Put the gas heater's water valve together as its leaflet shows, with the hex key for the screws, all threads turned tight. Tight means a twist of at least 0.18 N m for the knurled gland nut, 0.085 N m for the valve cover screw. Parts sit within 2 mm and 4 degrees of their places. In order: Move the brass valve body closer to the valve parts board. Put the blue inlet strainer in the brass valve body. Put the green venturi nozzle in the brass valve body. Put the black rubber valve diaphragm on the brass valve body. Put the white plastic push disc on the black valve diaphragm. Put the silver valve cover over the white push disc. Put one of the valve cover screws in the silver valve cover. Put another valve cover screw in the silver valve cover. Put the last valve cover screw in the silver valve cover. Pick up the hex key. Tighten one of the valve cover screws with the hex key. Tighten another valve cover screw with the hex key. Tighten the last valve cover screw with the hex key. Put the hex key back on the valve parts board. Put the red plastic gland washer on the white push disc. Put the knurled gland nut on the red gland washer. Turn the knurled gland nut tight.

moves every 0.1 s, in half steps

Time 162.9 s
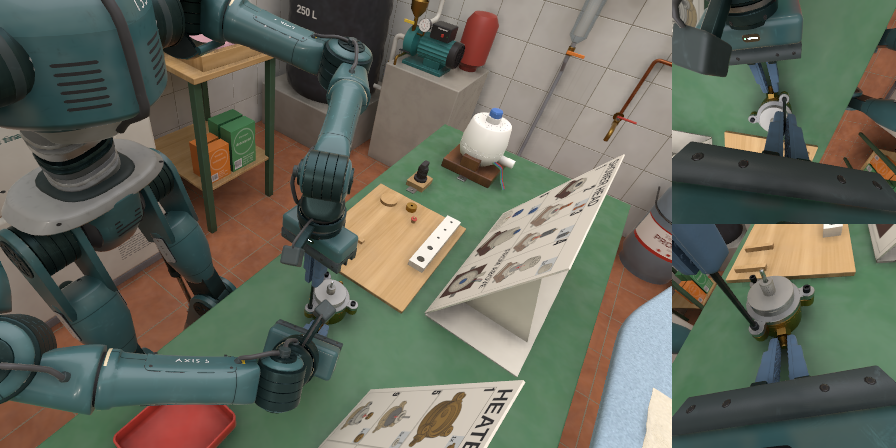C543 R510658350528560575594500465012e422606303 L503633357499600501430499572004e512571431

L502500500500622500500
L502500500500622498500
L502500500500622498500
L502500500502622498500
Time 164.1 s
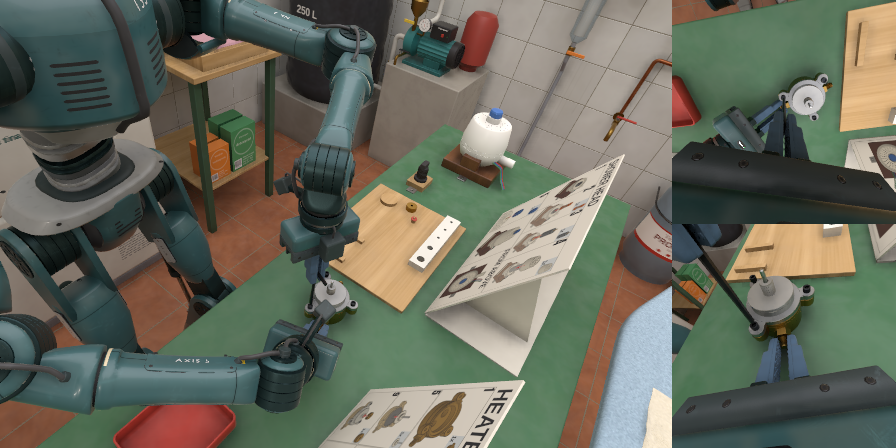C543 R510658350528560575594500465012e422605303 L503631357500600499581501558004e512566432

L500500500500384500500
L500500500500380500500
L500500500498380500500
L500500502498378500500
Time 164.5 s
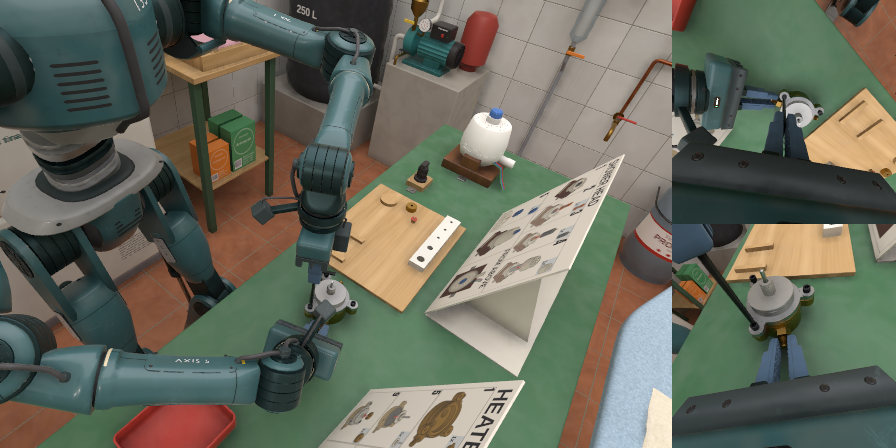C543 R510658350528560575594500465012e422606303 L503631357500600499508501600004e512567431

L498502502500378500500
L498500500500378500500
L500500498500378500500
L500500500500378500500
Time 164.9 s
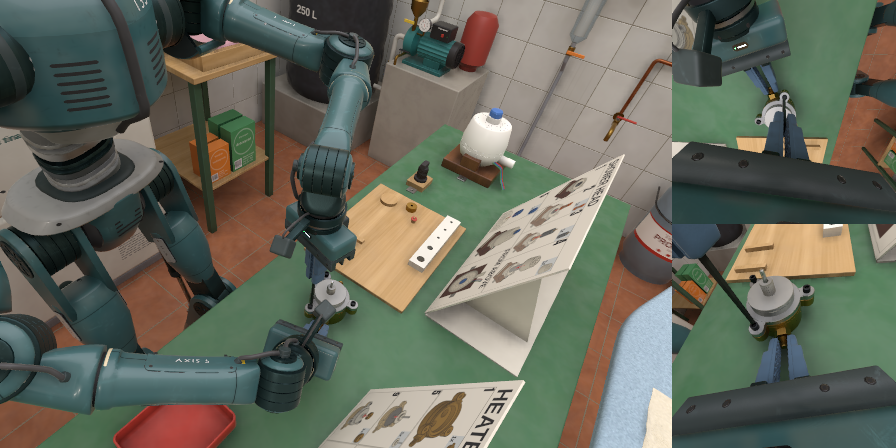C543 R510658350528560575594500465012e422606303 L503631357500600501427499569004e512569431

L498500500500380500500
L498500500498380500500
L500500500498378500500
L500500500500378500500
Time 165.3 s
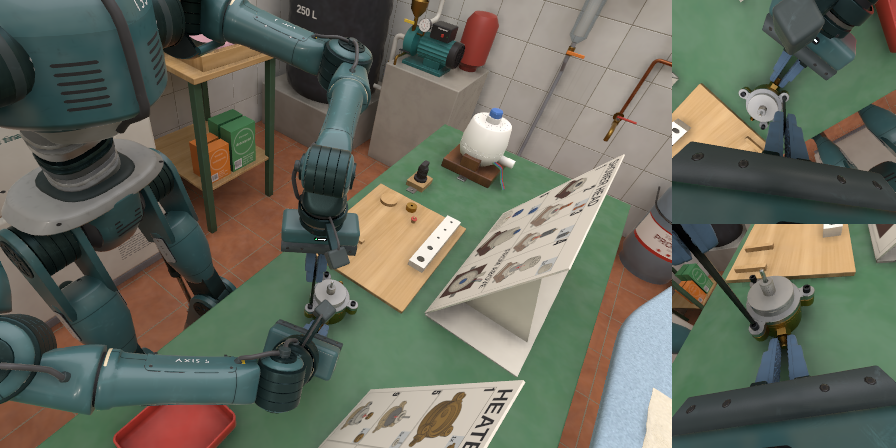C543 R510658350528560575594500465012e422606303 L503631357498600501401499488004e512571431

L500500500500378500500
L498500500500378500500
L500500500500378500500
L500500498500380500500
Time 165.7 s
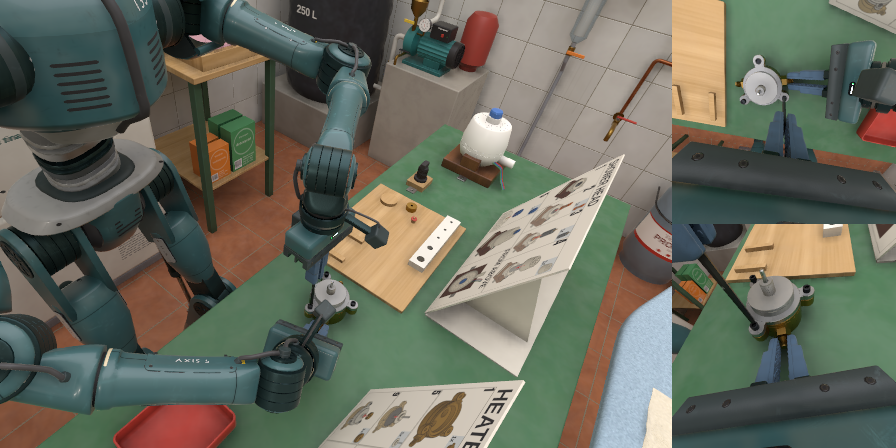C543 R510658350528560575594500465012e422606303 L503631357497600500447499415004e511574432

L500502500500380500500
L498500500500378500500
L500500500500378500500
L500500498500378500500
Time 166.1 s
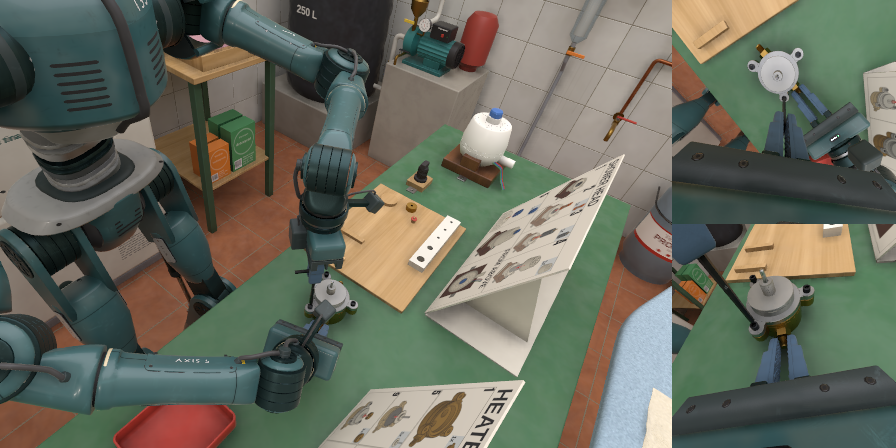C543 R510658350528560575594500465012e422606303 L503631357497600499531500405004e511576432

L500502500500378500500
L500504500500386500500
L500506500500428500500
L500508500500472500500
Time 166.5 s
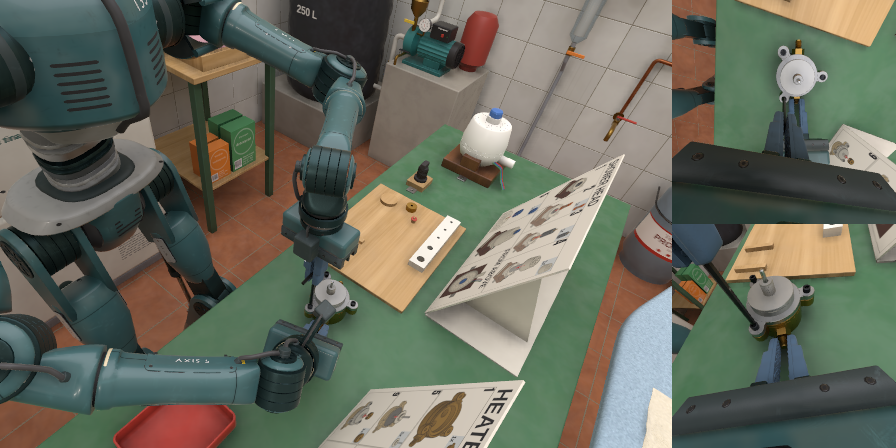C543 R510658350528560575594500465012e422606303 L503632357498600499582501443004e510579432

L500508500
L500508500
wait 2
L500502500
L500498500498500502500
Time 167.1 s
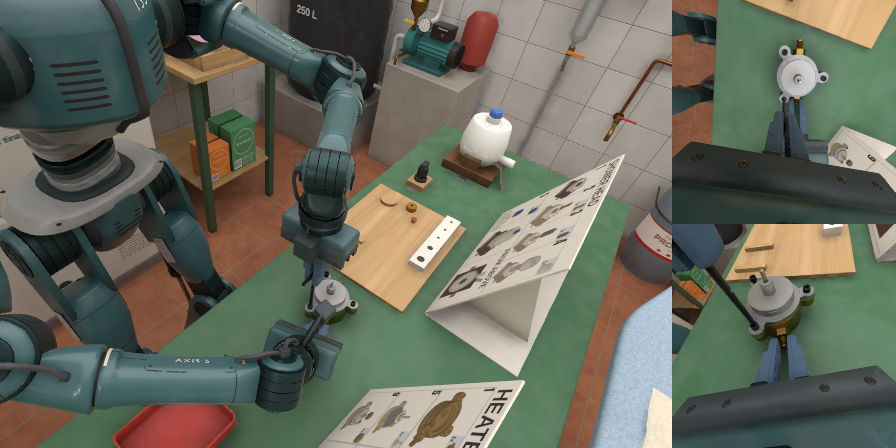C543 R510658350528560575594500465012e422606303 L503632357498600498583501444004e510580432

L500500500
L500502500
L500506500
L500506500
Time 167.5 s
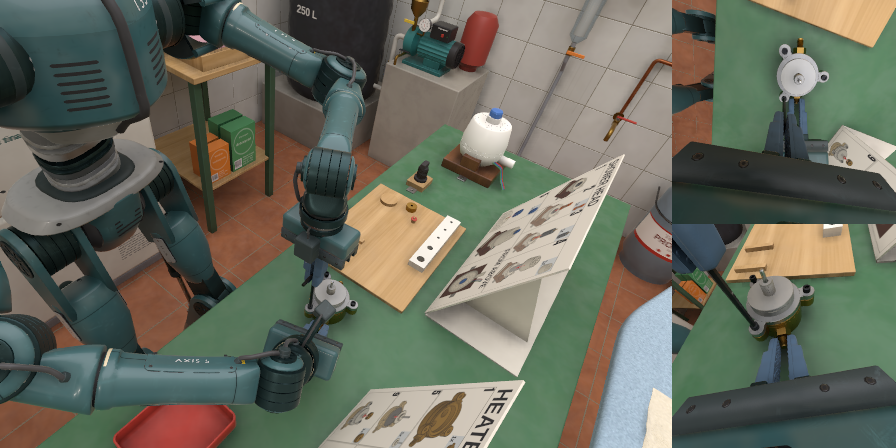C543 R510658350528560575594500465012e422606303 L503633357497600497583501444004e510580433

hold
hold
hold
L500500500502550500500
L500500502502598498500
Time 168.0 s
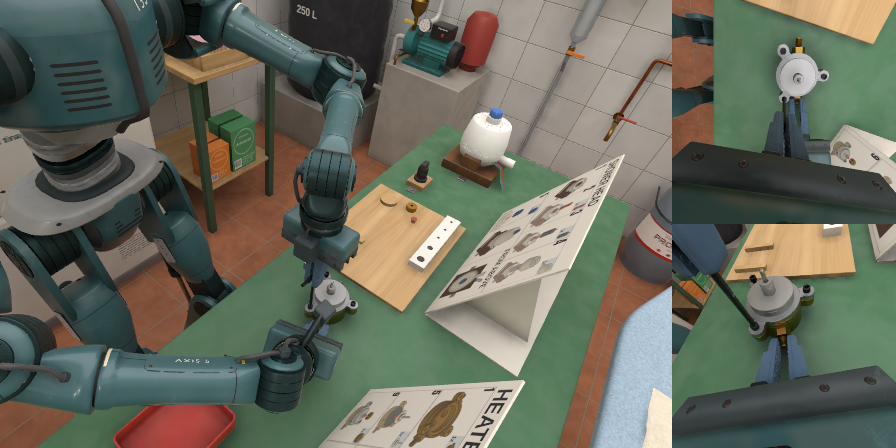C543 R510658350528560575594500465012e422606303 L503633356497600498575501434004e510580433

L500500502500620498500
L500500502500622500500
L500500500500622500500
L500500500500622498500
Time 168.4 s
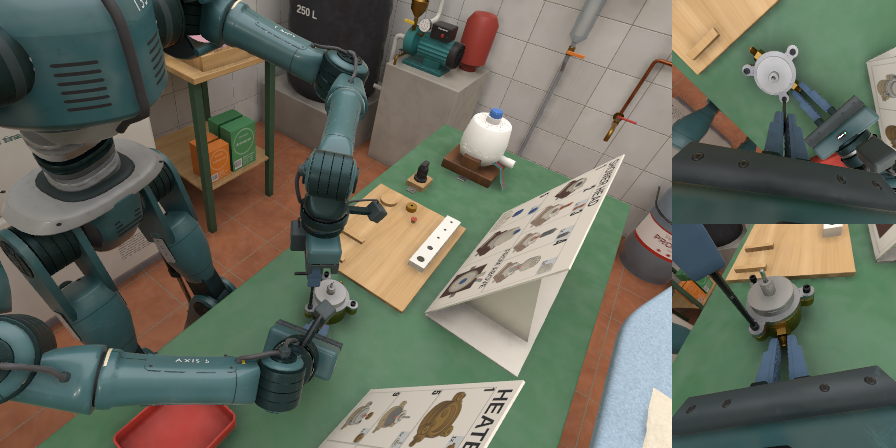C543 R510658350528560575594500465012e422606303 L503633357496600499497499400004e511577432

L500500500500622498500
L500500502500622498500
L500500500500622500500
L502500500500622500500
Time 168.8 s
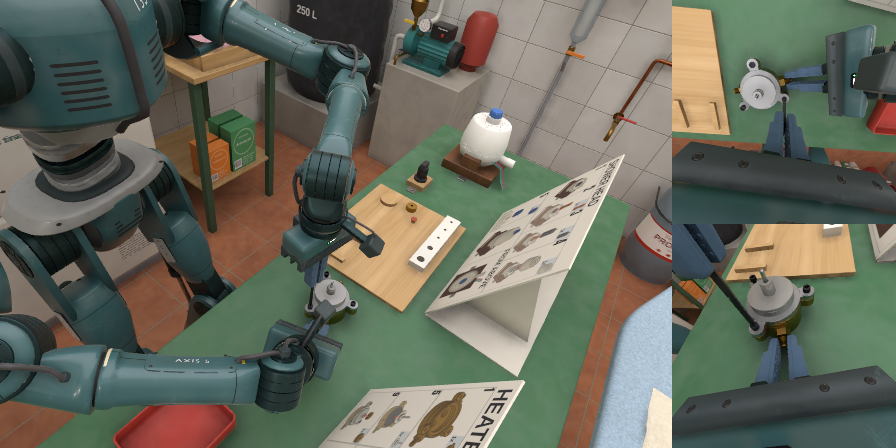C543 R510658350528560575594500465012e422606303 L503633357497600501421498439004e511574431

L500500500500622500500
L500500500500622500500
L500500500500622500500
L502500500500622500500
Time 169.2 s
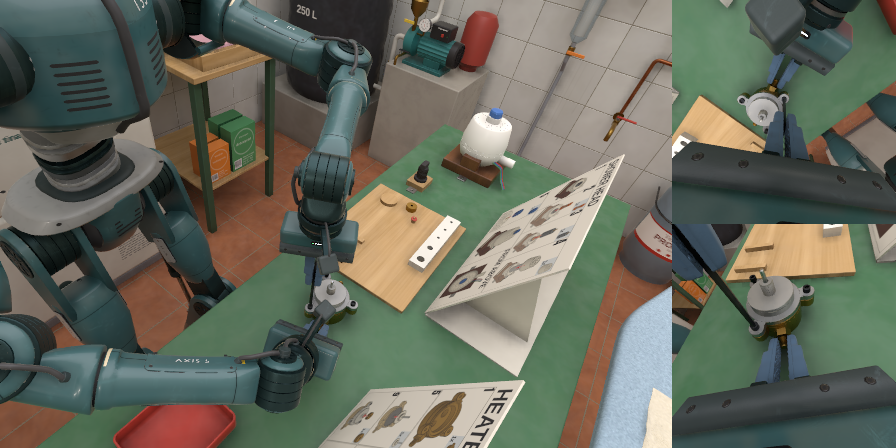C543 R510658350528560575594500465012e422606303 L503633357499600501403498523004e511572431

L502500500500624500500
L502500500500624500500
L500500500500622500500
L500500500500622498500
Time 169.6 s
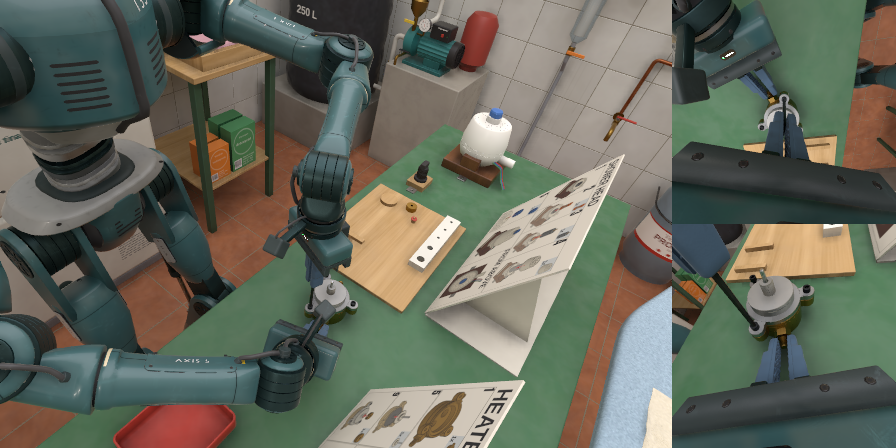C543 R510658350528560575594500465012e422606303 L503633357500600500457499590004e512570431

L500500500500622498500
L502500500502622500500
L502500500502622500500
L500500500502622500500
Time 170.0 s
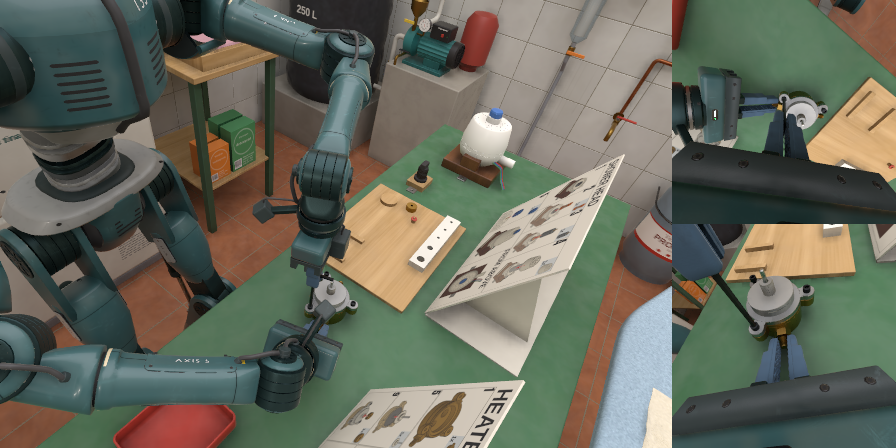C543 R510658350528560575594500465012e422606303 L503633357500600499543501590004e512568431

L500500500500622498500
L500498500500614498500
L500492500500570500500
L500484500502514500500
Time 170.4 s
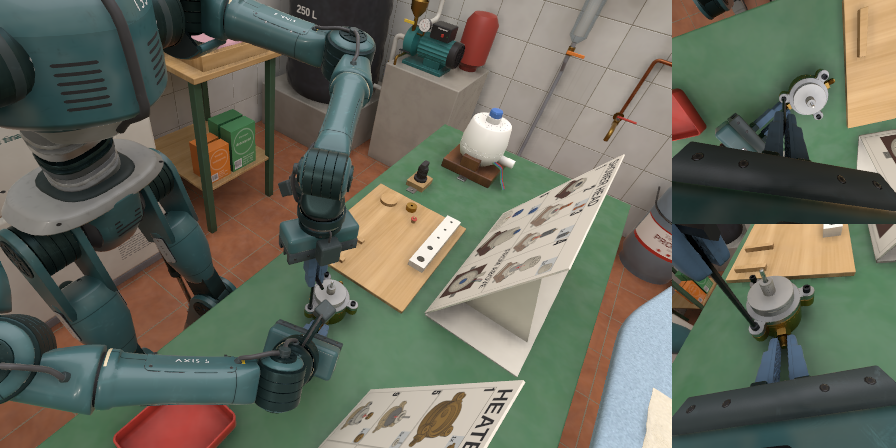C543 R510658350528560575594500465012e422606303 L503633357499600497593502538004e512567432

L500486500502452500500
L500494500500406500500
L500500502500386500500
L498500502500382500500
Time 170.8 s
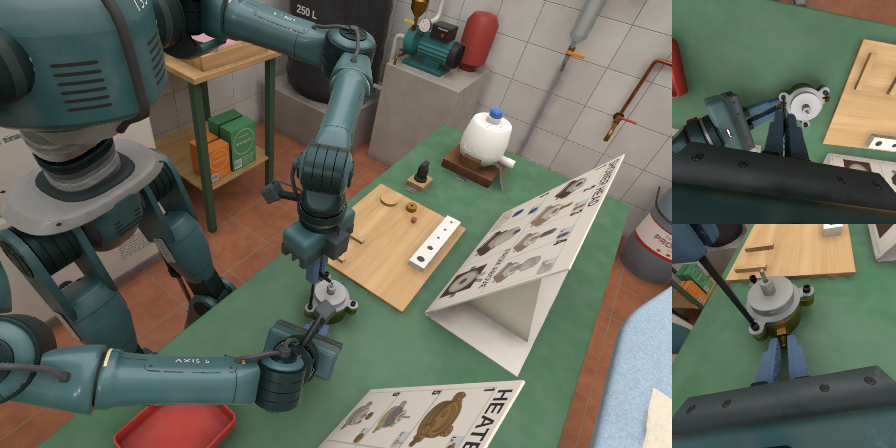C543 R510658350528560575594500465012e422606303 L503631357500600499559501581004e512567432

L498500500498382500500
L500500500498382500500
L500500500500382500500
L500502500500380500500
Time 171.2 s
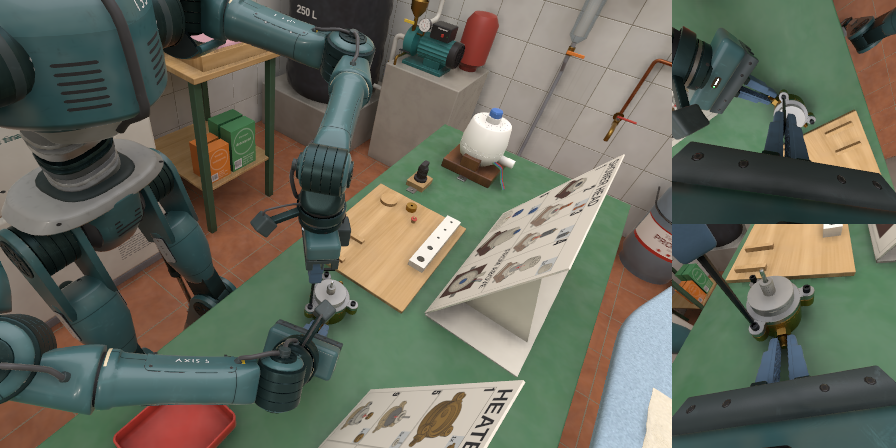C543 R510658350528560575594500465012e422606303 L503631357500600500478500597004e512568431

L498502500500380500500
L500504500500390500500
L500506500500430500500
L500508500500472500500
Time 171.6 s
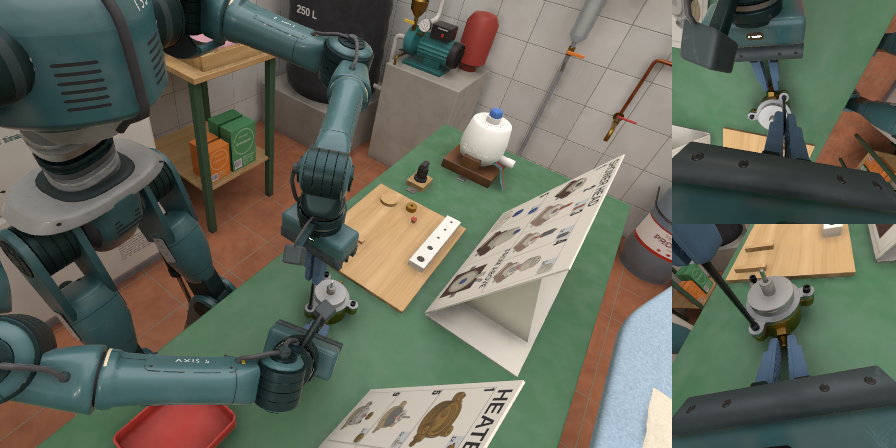C543 R510658350528560575594500465012e422606303 L503632357499600502418499558004e512570431

L500508500
L500508500
hold
hold
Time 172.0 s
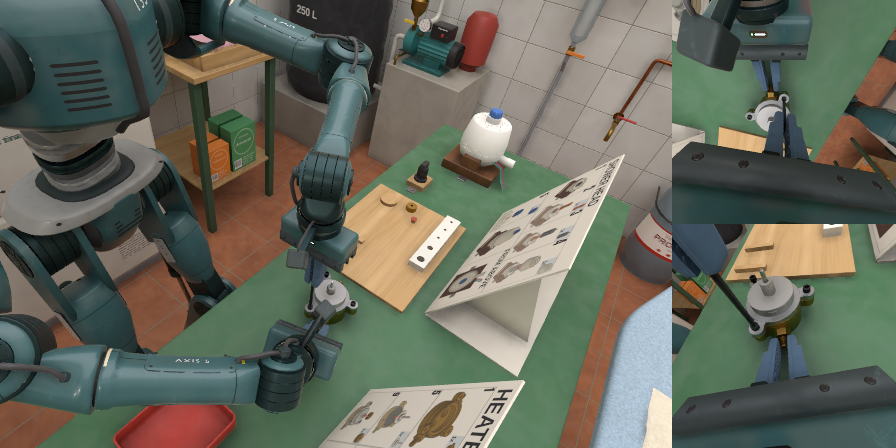C543 R510658350528560575594500465012e422606303 L503633357499600501417499556004e511571431

hold
L500500500500538500500
L500500500500576500500
L500500500500592500500
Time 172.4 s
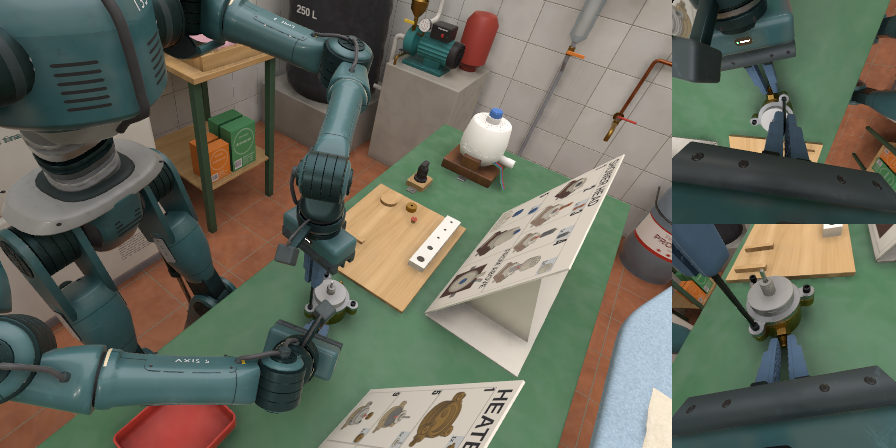C543 R510658350528560575594500465012e422606303 L503633357500600501435499576004e512570431

L500500500500592500500
L500500500500592500500
L500500500502590500500
L500500500502582500500
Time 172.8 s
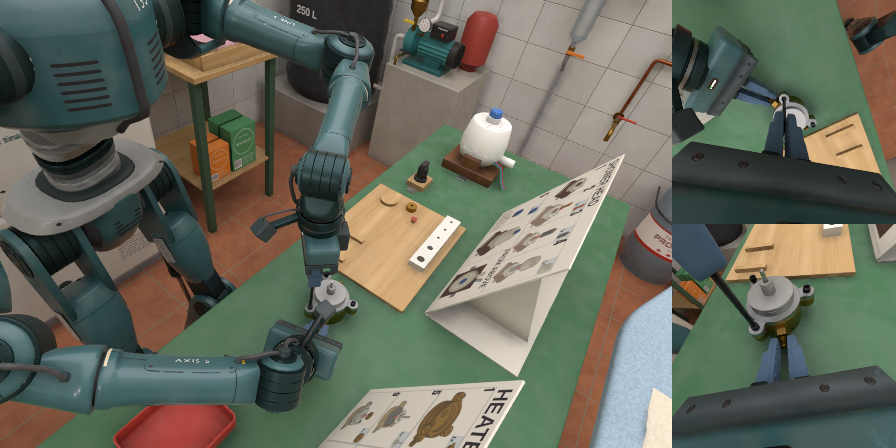C543 R510658350528560575594500465012e422606303 L503633357500600500495500600004e512569431

L500500500500574500500
L500500500500568500500
L500500500502568500500
L500500500502568500500
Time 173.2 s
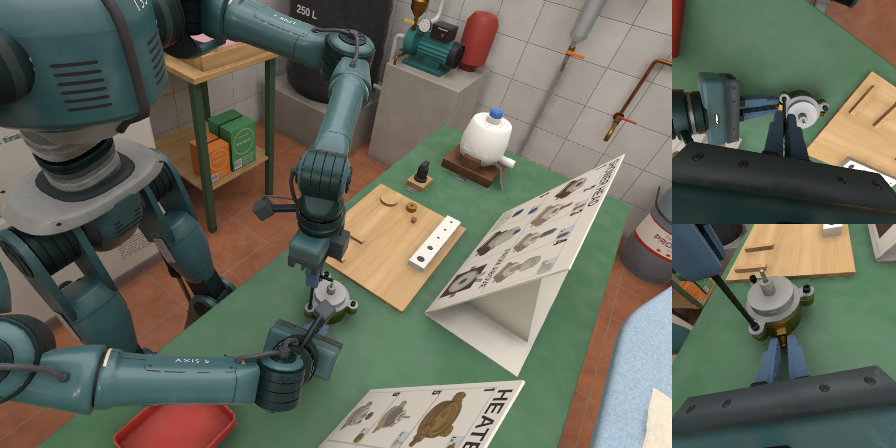C543 R510658350528560575594500465012e422606303 L503633357500600499545501590004e512568431

L500500502500564500500
L500500502500542500500
L500500500502518500500
hold
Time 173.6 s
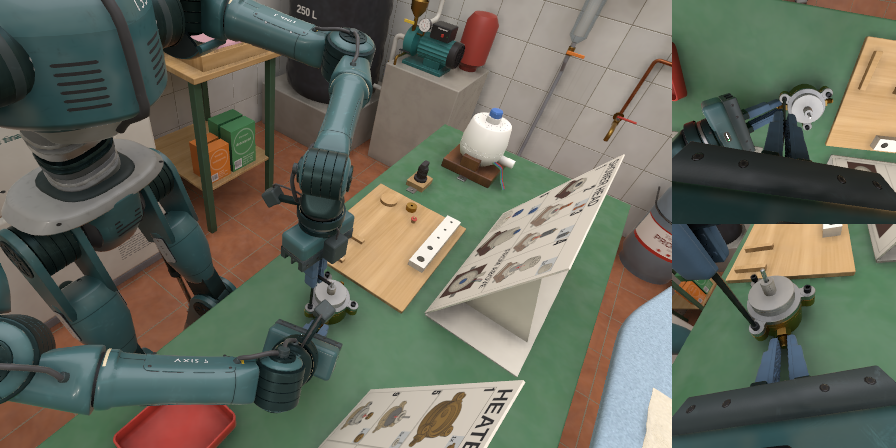C543 R510658350528560575594500465012e422606303 L503633357500600498569502572005e512568432

hold
L500500500502476500500
L500500502502452500500
L500496500502462498500
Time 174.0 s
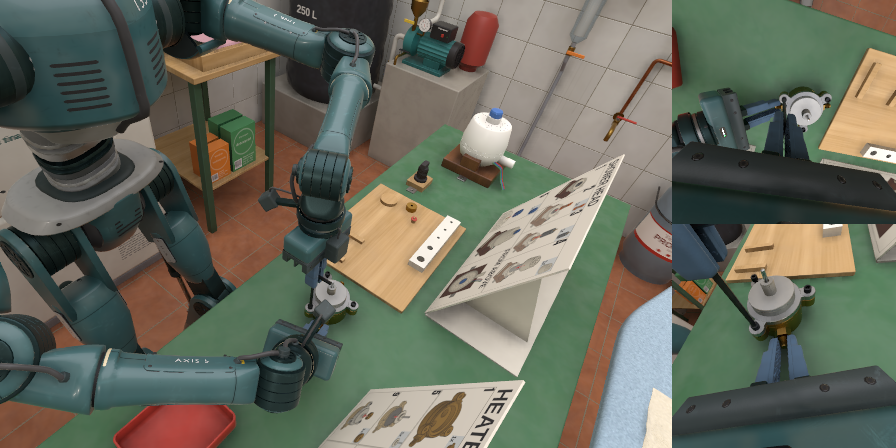C543 R510658350528560575594500465012e422606303 L503633357500600499556501583005e512568432

L500492500
L500482500500498500500
L500474500498492500500
L500468500498452500500
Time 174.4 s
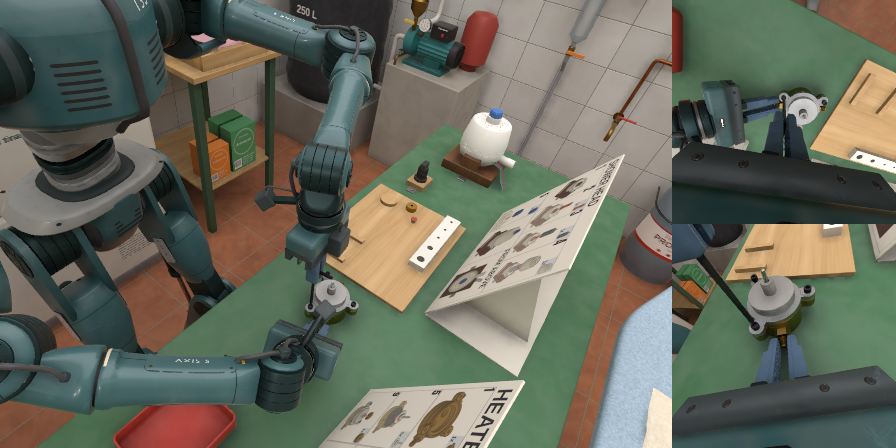C543 R510658350528560575594500465012e422606303 L503630357501600499549501587004e512566432

L500468502498410502500
L502468504498390504500
L502468506498386502500
L505472514498384502500
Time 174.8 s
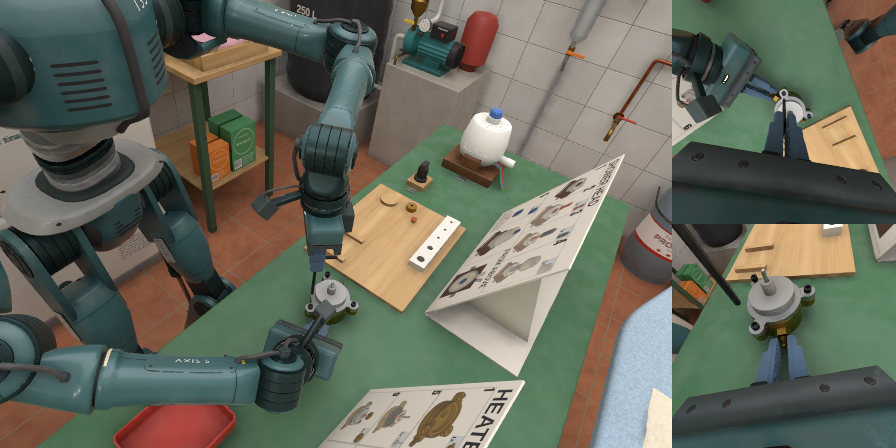C543 R510658350528560575594500465012e422606303 L503623358500600499479501598004e513564433

L507478522498384502500
L510484528498386502500
L510490530500386502500
L510494530500386502500e506496528
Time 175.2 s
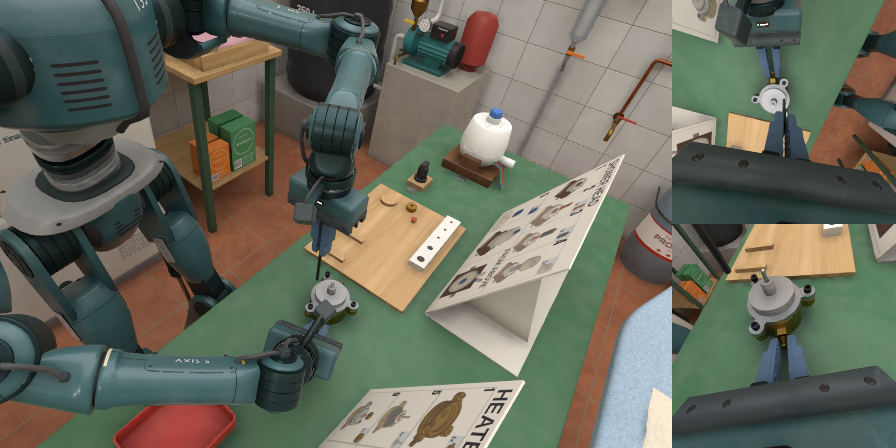C543 R510658350528560575594500465012e422606303 L505619363499600499413500550004e514563438

L510498532500384502500e506494534
L510500532500384502500
L510502530500386504500
L510506530500386504500
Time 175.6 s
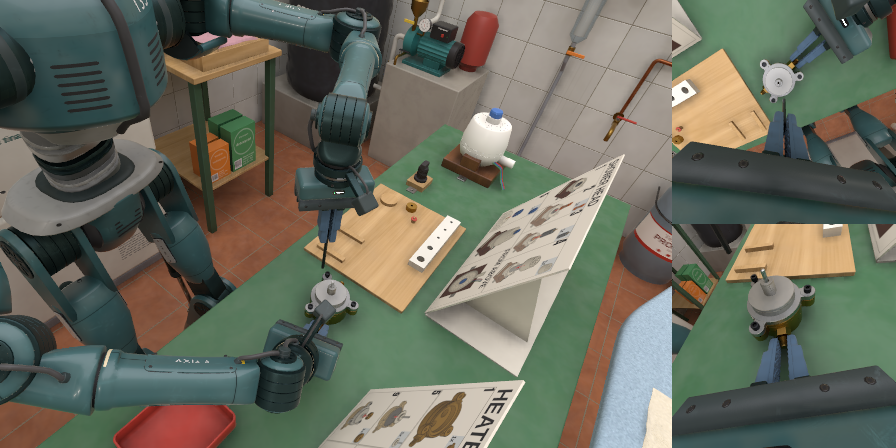C543 R510658350528560575594500465012e422606303 L507619369498600499405498469004e515563445

L510508530500384502500
L509514526502384502500
L509520520502386502500
L507526514502386502500
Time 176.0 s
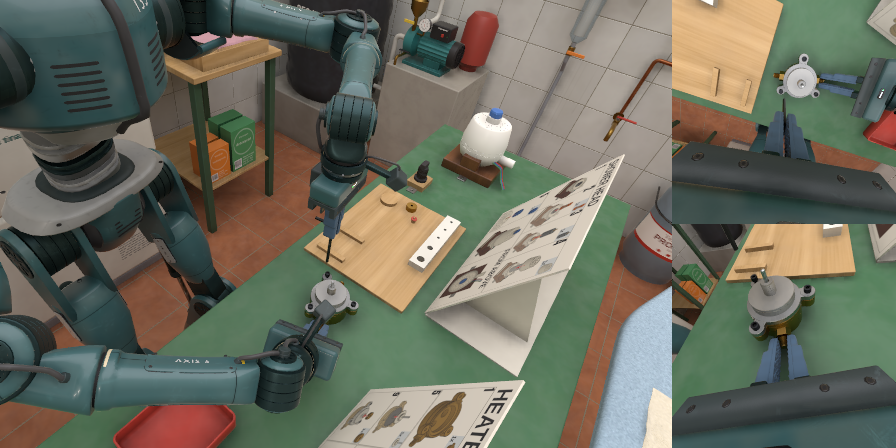C543 R510658350528560575594500465012e422606303 L510622375497600499460498408004e516566450

L504530506502388502500
L502534500502396502500
L502532498502412500500
L500520500500448500500
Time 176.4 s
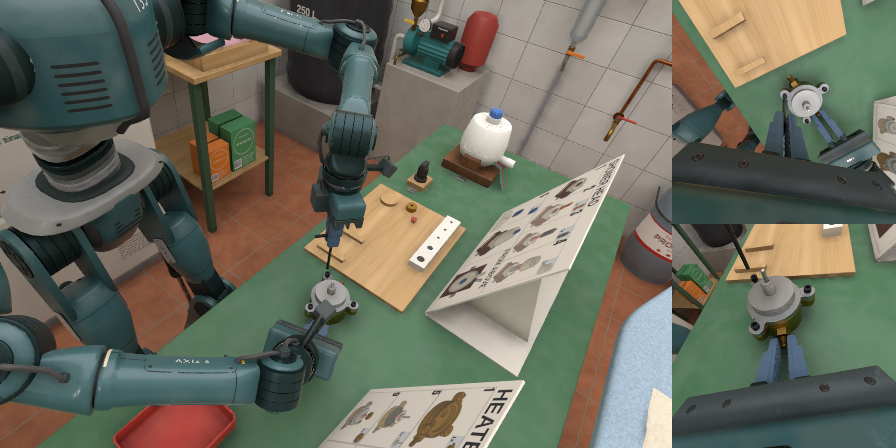C543 R510658350528560575594500465012e422606303 L510629375497600499532500405004e515570451

L500508500500480500500
hold
hold
L502504500500502500500
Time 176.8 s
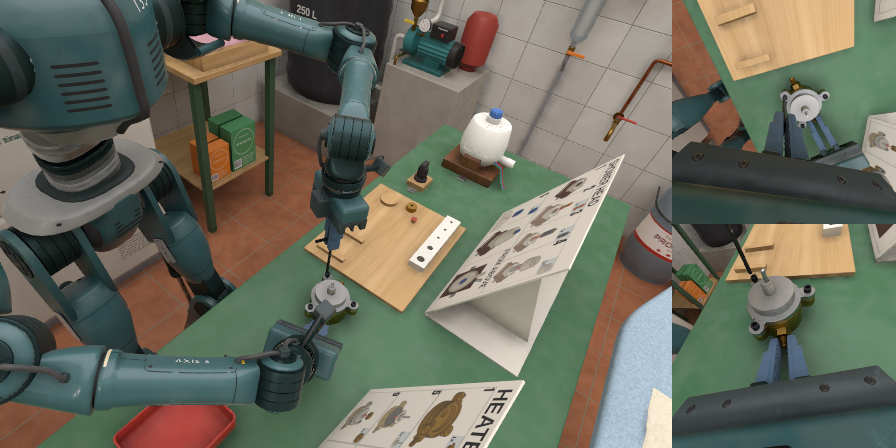C543 R510658350528560575594500465012e422606303 L510630375497600499541500409004e515571451

L504508500500504500500
L502508500
L500506500
L500506500
